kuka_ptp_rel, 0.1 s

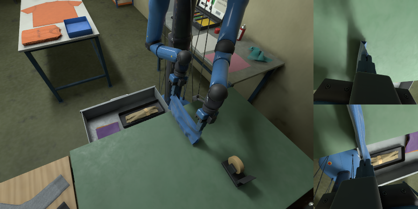R joints -15 -22 133 -14 -105 3, 315 -208 292, 15 -20 -97, 11 -97 22, 3. L joints -36 40 55 5 -81 43, 578 -171 294, 13 -21 -97, 11 -97 22, 2. Torso joints 798. Base. Camera 914 -516 1007, -59 20 -78, 30 95 2

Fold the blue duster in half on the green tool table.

R: PTP_REL {A1 -3.75, A2 0.14, A3 -1.80, A4 -1.61, A5 0.41, A6 3.79}
R: GRIP(5.7)
L: PTP_REL {A1 1.15, A2 -2.06, A3 1.85, A4 1.52, A5 1.09, A6 -1.53}
L: GRIP(5.5)
